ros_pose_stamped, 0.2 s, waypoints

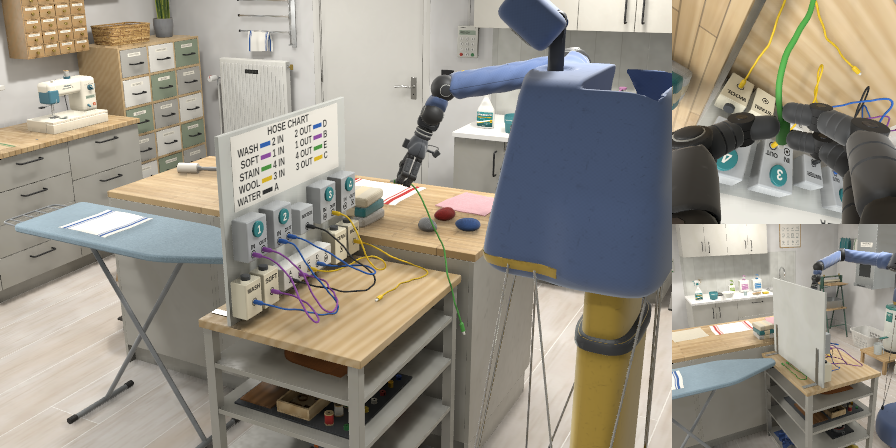R 721 -521 341, 35 20 -91, -56 83 -4, 3, tips 0 -16 159, 15 7 162, -15 14 161. Base. Camera -517 1993 1134, 49 -81 -32, -86 -51 -2
pose: {position: {x: 0.7206, y: -0.5208, z: 0.3409}, orientation: {x: -0.288, y: 0.935, z: 0.044, w: 0.203}}
gripper: {position: 0.0034}
thumb: {thumb_x: 0.0000, thumb_y: -0.0156, thumb_z: 0.1588}
index: {index_x: 0.0152, index_y: 0.0069, index_z: 0.1624}
middle: {middle_x: -0.0152, middle_y: 0.0136, middle_z: 0.1611}
base: {forward: 0.0000, left: 0.0000, turn_left: 0.000}

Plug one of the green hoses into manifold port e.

pose: {position: {x: 0.7539, y: -0.5276, z: 0.3227}, orientation: {x: -0.185, y: 0.969, z: 0.003, w: 0.167}}
gripper: {position: 0.0000}
thumb: {thumb_x: 0.0000, thumb_y: -0.0058, thumb_z: 0.1538}
index: {index_x: 0.0152, index_y: -0.0031, index_z: 0.1561}
middle: {middle_x: -0.0152, middle_y: 0.0036, middle_z: 0.1560}
base: {forward: 0.0002, left: 0.0000, turn_left: 0.001}
